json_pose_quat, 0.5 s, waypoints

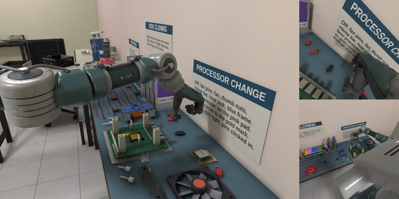R 715 -310 94, 3 0 -100, 100 6 3, 27, tips 16 18 107, 16 76 107, 6 43 74, -10 40 66, -21 39 59. Base. Camera 366 -863 429, 34 86 -38, 93 -37 -1
{"arm": {"position": [0.715, -0.310, 0.094], "rotation": [0.008, 0.686, 0.727, 0.010], "gripper": 0.027, "thumb": [0.016, 0.018, 0.107], "index": [0.016, 0.076, 0.107], "middle": [0.006, 0.043, 0.074], "ring": [-0.010, 0.040, 0.066], "little": [-0.021, 0.039, 0.059]}, "base": [0.000, 0.000, 0.000]}

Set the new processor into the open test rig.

{"arm": {"position": [0.720, -0.327, 0.088], "rotation": [0.010, 0.693, 0.721, 0.007], "middle": [0.006, 0.043, 0.073], "ring": [-0.010, 0.040, 0.065]}}
